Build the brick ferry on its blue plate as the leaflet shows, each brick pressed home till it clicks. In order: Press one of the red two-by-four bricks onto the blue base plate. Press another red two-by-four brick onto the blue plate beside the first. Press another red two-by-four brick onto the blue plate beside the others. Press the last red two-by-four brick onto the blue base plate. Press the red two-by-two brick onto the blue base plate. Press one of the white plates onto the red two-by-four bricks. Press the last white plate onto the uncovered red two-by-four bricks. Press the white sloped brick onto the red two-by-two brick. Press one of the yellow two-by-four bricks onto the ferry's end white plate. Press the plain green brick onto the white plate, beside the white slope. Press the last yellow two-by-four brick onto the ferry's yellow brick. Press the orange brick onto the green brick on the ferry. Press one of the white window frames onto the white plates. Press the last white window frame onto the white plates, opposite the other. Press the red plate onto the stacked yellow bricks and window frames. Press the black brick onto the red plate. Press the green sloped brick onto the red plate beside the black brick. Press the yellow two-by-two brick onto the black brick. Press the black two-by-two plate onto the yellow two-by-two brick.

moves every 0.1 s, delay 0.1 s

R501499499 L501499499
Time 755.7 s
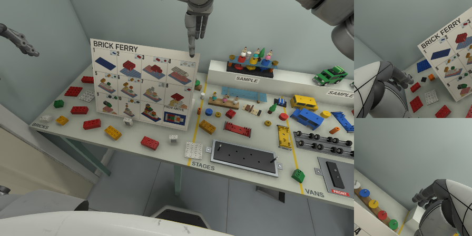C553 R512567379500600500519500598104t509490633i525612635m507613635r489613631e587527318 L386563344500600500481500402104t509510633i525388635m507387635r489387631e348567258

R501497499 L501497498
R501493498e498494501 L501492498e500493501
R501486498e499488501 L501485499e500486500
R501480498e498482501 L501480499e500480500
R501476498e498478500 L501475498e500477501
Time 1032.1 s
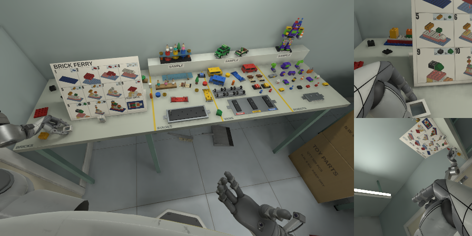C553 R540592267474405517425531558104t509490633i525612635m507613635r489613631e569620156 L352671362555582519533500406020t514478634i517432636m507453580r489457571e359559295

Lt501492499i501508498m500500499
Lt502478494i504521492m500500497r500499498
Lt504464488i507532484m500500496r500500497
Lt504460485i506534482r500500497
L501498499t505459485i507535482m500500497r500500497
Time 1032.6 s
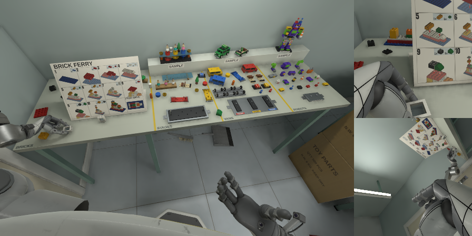C553 R540592267474405517425531558104t509490633i525612635m507613635r489613631e570620156 L352671362555582519533500406016t514477634i517436635m507453577r489457568e359560295

L501488499501499500500t504460485m500500497r500500497
L502475499500498500500t504464488i506532484m500500497r500500497
L504461500499493502500t503469491i505528488m500500497r500499497
L507452500497487504500t502473493i504524490m500500497r500499497
L512447501495482504500t503469491i505528488m500500497r500499497
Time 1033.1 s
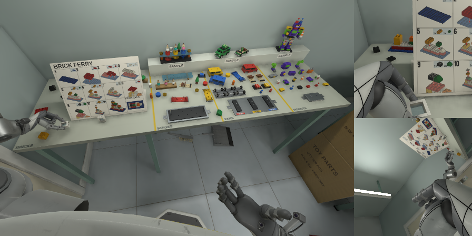C553 R540592267474405518425531558104t509490633i525612635m507613635r489613631e570620156 L353659362551583523541500409016t514476634i517435636m507453573r489456564e356549290

L516449501493479504500t503465488i506531485m500500497r500499497
L514465500494484502500t504462486i507534482m500500497e494477472
L509482499496491501500t504460485i507536481m500499497r500499499e495494480
L506490500497493501500t504460485r500498499e496500486
L506490500498493501500t504461485m500499499e498498491
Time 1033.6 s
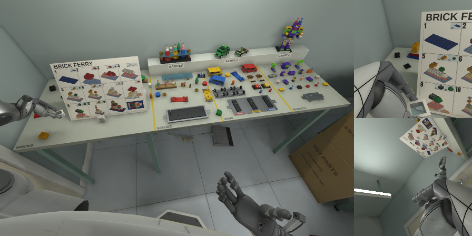C553 R540592267474405517425531558104t509490633i525612635m507613635r489613631e570620156 L358640363539588527566494425016t514476634i518435635m507452568r489454560e352531274

L506488501498494501500t504464488i506533484e499497494
L507487502498494501500t503470491i505528488m500499499e500496497
L506488500498493501500t502473493i504524490e501494499
L507487501497491501500t502475493i504523490
L510481502494484501500t501481496i502518494
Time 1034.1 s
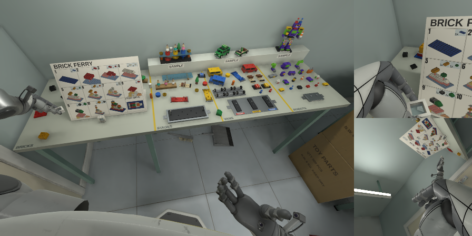C553 R540592267475405518425531558104t509490633i525612635m507613635r489613631e570620156 L360635364534590528575492434017t514476634i520435636m507451567r489453560e352529272

L514474503492476501500t502479495i500520492
L516474503490473501500t502475493i504523491
L515477503489472501500t503471491i505527488m500500501
L514481503490472500500t504467490i506530486
L512485503490472499500t504464488i507533484
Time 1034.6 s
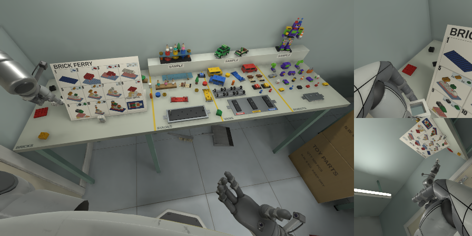C553 R540592267475405518425531558104t509490633i525612635m507613635r489613631e569620156 L366623366520595526596486476017t514476634i517435636m507451567r489453560e352529276

L510488502490471498500t504461485i507536481
L510490502490471497500t504461485
L509492502491471497500t504461485
L507494502491472496500t504461486
L506496501491472495500t504462486
